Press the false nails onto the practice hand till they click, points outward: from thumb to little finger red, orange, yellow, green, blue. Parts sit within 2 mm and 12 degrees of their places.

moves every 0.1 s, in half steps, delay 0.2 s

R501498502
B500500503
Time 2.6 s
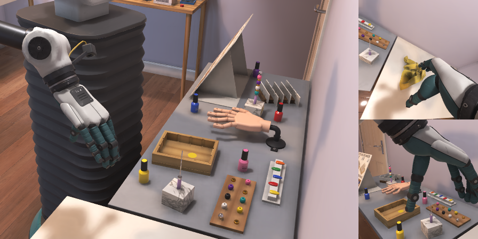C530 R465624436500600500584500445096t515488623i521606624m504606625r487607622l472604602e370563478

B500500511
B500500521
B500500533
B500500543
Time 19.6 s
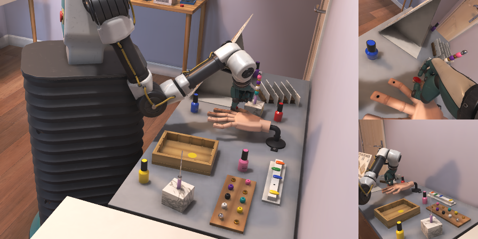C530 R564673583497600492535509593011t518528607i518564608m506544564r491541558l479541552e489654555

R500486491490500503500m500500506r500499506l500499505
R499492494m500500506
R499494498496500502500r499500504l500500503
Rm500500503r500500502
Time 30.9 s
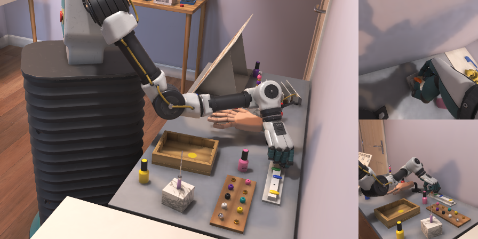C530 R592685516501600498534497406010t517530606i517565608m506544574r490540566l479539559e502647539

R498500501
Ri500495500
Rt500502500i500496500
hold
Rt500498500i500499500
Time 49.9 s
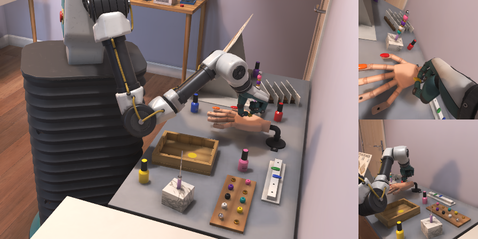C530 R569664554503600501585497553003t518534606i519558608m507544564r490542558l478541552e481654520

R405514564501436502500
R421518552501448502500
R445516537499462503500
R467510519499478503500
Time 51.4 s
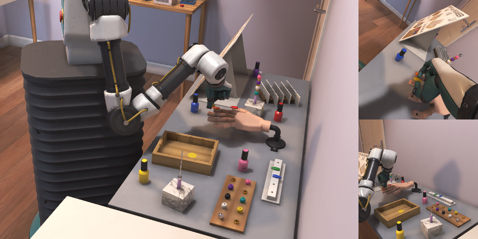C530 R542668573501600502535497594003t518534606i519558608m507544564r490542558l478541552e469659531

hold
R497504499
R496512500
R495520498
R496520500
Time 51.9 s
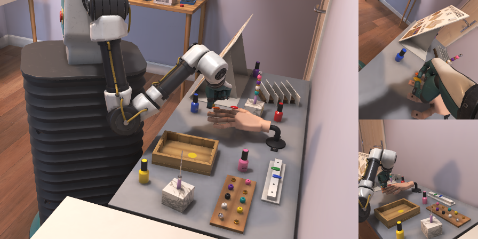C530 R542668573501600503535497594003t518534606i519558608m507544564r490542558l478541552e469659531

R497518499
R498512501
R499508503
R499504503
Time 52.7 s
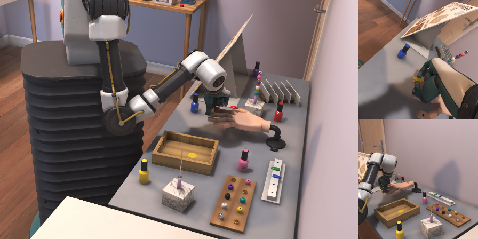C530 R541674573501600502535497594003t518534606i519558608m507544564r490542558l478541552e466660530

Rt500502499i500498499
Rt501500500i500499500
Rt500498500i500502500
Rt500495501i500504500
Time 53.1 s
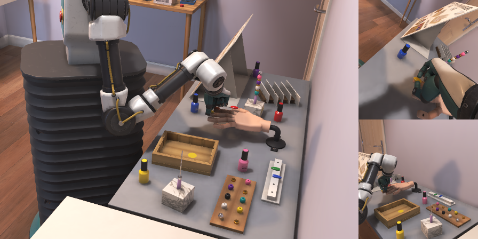C530 R541674573501600503535497594003t518534606i518559608m507544564r490542558l478541552e466660530

Ri500505500
Rt500497500i500505500m500500502r500500501l500499501
Ri499504500
Rl500500501
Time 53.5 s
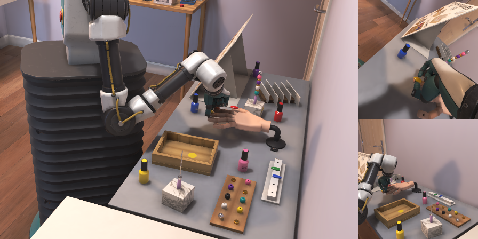C530 R541675573501600502535497594009t518529607i519562607m507544564r490542558l478541552e465660530

R499494503
R498490501498500501500i500499500
R499486498495500503500i500499500m500500501r500500502l500500501
R501480493488500504500m500499504l501498503
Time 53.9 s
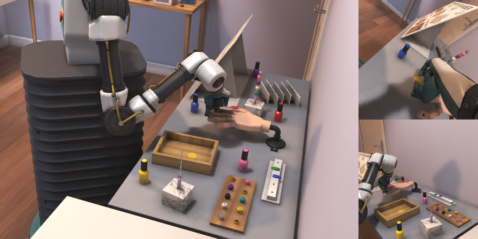C530 R541674573501600502535497594011t518529606i518565607m507544566r490542559l478541553e465660530

R503478492487500505500m500500506l501499504
R502482490485500505500m500500506r500500502l500500503
R503490492487500505500r500500502l500500502
Rl500500502
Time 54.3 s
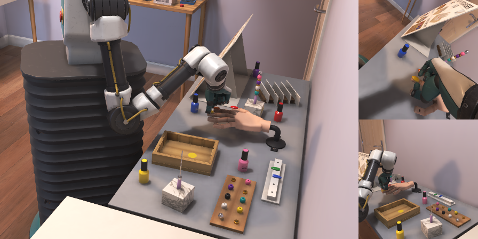C530 R541671571498600496535505594010t518529606i518564607m507543571r490541561l479540556e469660533

Rm499500501r500500502
Rr500500502
Rr500500502
R497498499m500500501l501499501
R495498496r500499501
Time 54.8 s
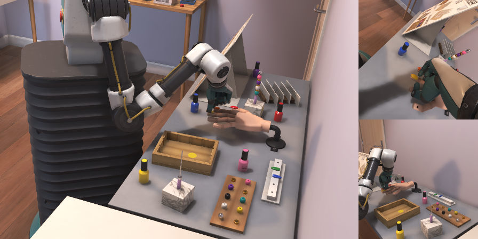C530 R542671570497600491535510593010t518529606i518564607m506544574r490541564l478540559e471660537

R493498490r500499501
R492502488
R493506490
R495512496r500500501
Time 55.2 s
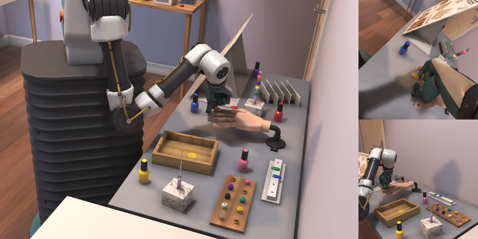C530 R541671568496600491535510593010t518529606i518564607m506543574r490540565l479539560e471659535

R497516499
R499516503
R498520501t499500500
R497526499i499502503
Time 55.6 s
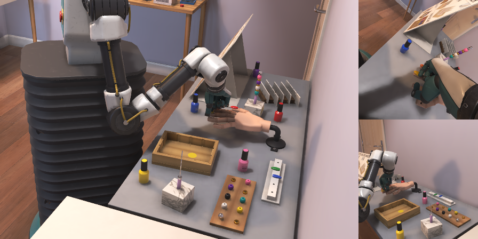C530 R541673567497600491535509593010t518529606i518563606m506543574r490540566l479539560e469659531

R496530497i499504505
R495532496i498505507
R495532494i498507508
Ri497508509
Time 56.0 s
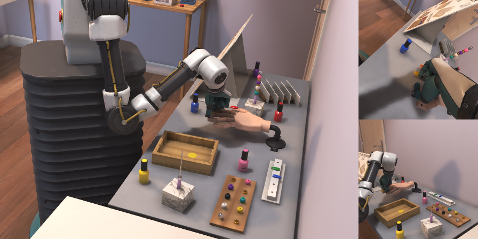C530 R541674568498600493535507593008t517529606i519561602m506543574r490540566l479539560e468659531

Ri497510511
Ri497511512
Ri496513512
hold
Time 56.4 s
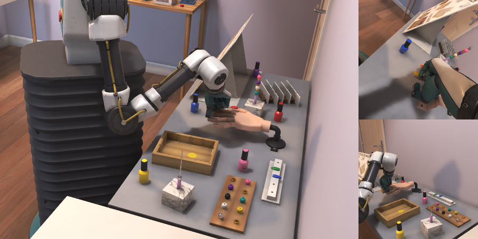C530 R541674568499600494535506593008t517529606i519560602m506543574r490540566l479539560e468659531

R495528494i496514512
R496522493
R496510493
R496494493i497514510
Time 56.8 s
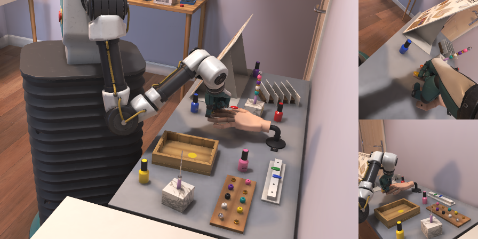C530 R541674568498600494535506593008t517529606i518561605m506543574r490540566l479539560e468659530

R506478486498500501500i497514508
R519464475505500497500
R533460459511500495500i499506501
R542464445512498496500i501493495
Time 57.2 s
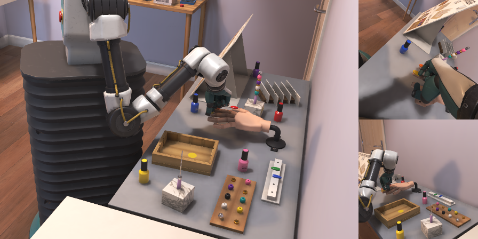C530 R541671566498600493535507594014t517529606i516573614m506544574r490540566l479539560e470659527

R548474435512498496500i502490494
R560482424510498497500
R572490412i501496497
R581494403502498499500
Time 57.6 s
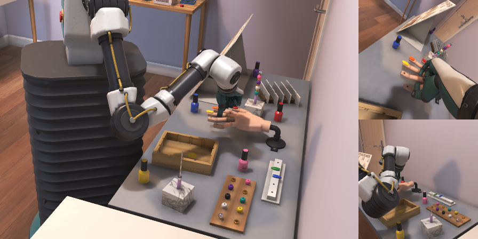C530 R550665555500600501534499594012t517529606i517568610m506544574r490540566l479539560e477644498

R585496398
R583498399500496500500i500499500
R582498400
R576508403
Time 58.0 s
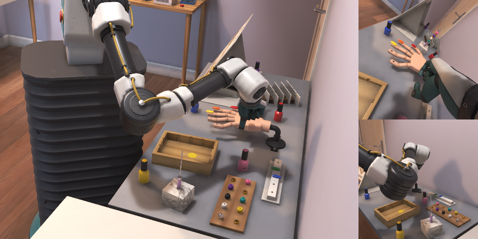C530 R566664535501600503533497595011t517529606i518566608m506544574r490540566l479539560e485627484

R575520408499498498500
R563542421
R551556436497496499500
R534556456
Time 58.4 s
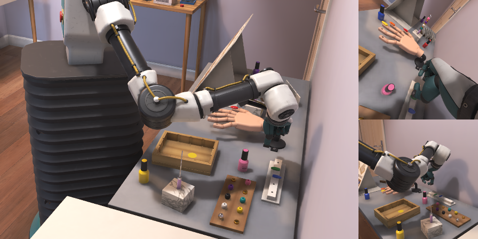C530 R582667516501600503531497595011t517529606i518565608m506543574r490540566l479539560e496625489

R520542474
R507522487
R500508496
hold
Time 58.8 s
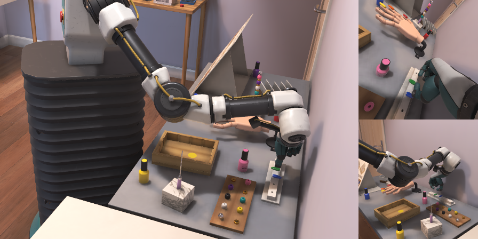C530 R589677507501600503529497596011t517529606i518565608m506543574r490540566l479539560e506626498

R496498502500500500500
hold
hold
R496502505
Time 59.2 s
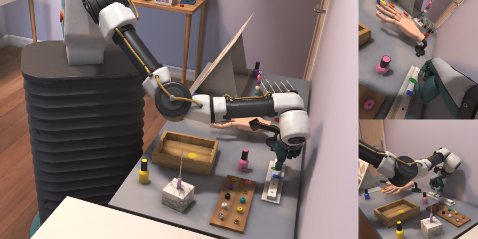C530 R589678507501600503529497596011t517529606i518565608m506543574r490540566l479539560e507626499

R496510506
R496522509
R497524508
R496522506
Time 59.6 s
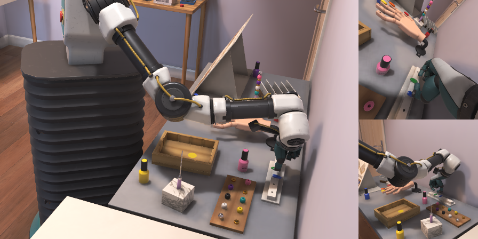C530 R588680507501600503529497596011t517529606i518565608m506543574r490540566l479539560e507627500

R497514504
R496508502
hold
R496502500
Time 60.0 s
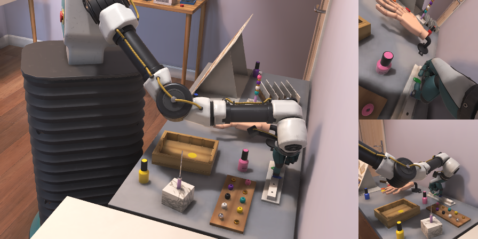C530 R588684508501600503529497596011t517529606i518565608m506543574r490540566l479539560e507628502

Rt501500501
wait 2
Rt500505500i500495500
hold
Ri501495500
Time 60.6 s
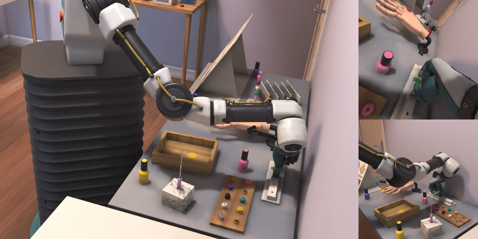C530 R588684508501600502529498596010t517529607i518565608m506543574r490540566l479539560e508628502

Ri500496500
Ri500497500
Rt500499500i500499500
Rt501502498i501497498m500500499r500500499l500500499
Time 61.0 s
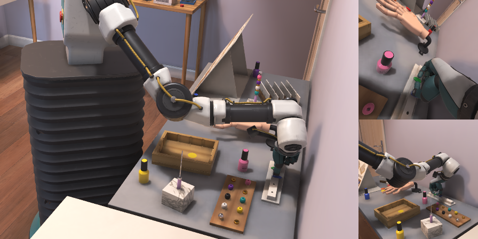C530 R588685508501600502529498596003t517533607i518559608m506543574r490540566l479539560e507628502

Rt501503498i501495498m500500497r500500497l501500497
hold
R496496502m500500497r500500497
R496494502m500500497r500500497l500500497
R496488502m500500497
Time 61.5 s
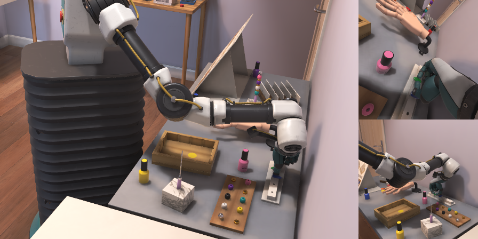C530 R588685508501600502529498596002t518533606i519558607m506544572r490540564l479539558e507628502

R496480502m500500497r500500497
R496472502m500500497r500500497l500501498
R490458507
R483442515m500500497r500501498
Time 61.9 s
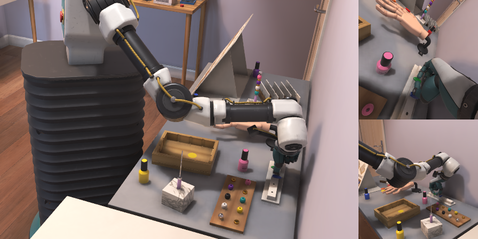C530 R588683508501600503529497596002t518534606i519558608m506544569r490540561l479539555e507628501

R472428530m500501498l500501499
R458424546500502500500
R445434564500504500500m500501499r500501499l500501499
R432454577
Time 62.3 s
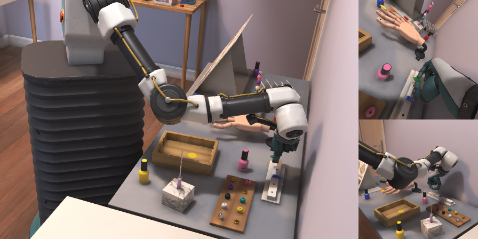C530 R586674511501600502529498596002t518534606i519558608m506544565r490541558l479540553e502627495

R424474588
R418488595503502501500
R417496596
R415498597502504499500
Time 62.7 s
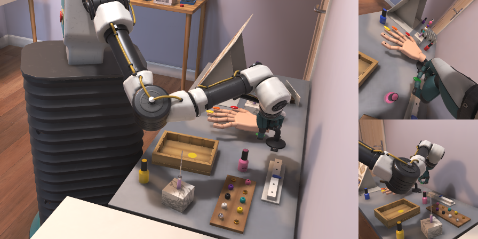C530 R574664525501600502531498595003t518534606i519558608m506545564r490542557l478541552e491625485

R417498596
R417502598500502500500
R422506594501502502500
R429512585
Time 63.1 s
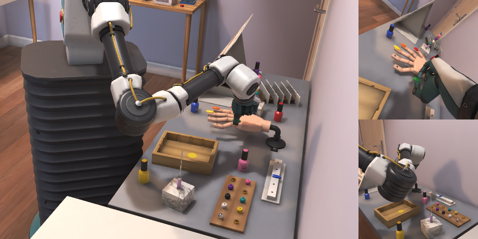C530 R558664544502600502533497594003t518534606i519558608m506545564r490542557l478541552e482629483

R444514567500502500500
R461514547
R476508528
hold
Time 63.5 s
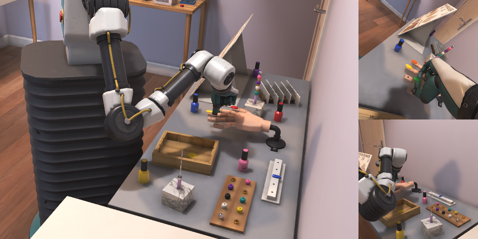C530 R543667561501600503535497594003t518534606i519558608m506545564r490542557l478541552e470650504

hold
hold
hold
R499506503
